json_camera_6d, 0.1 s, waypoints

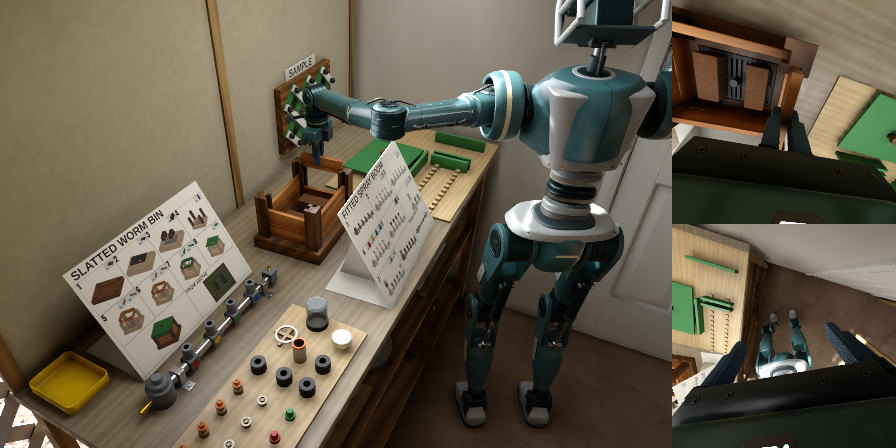R 750 -576 1614, 1 80 59, 100 0 -1, 110. L -54 -199 1602, 2 81 59, 42 -54 72, 11. Base. Camera 1835, -1 -80 -59
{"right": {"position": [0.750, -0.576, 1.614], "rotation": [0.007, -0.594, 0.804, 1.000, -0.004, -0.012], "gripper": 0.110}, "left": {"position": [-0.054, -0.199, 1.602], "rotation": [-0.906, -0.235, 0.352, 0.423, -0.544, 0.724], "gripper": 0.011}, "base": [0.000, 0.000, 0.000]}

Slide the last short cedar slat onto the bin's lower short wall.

{"right": {"position": [0.750, -0.576, 1.614], "rotation": [0.007, -0.594, 0.804, 1.000, -0.004, -0.012], "gripper": 0.110}, "left": {"position": [-0.053, -0.150, 1.638], "rotation": [-0.909, -0.238, 0.341, 0.416, -0.543, 0.730], "gripper": 0.000}, "base": [0.000, 0.000, 0.000]}
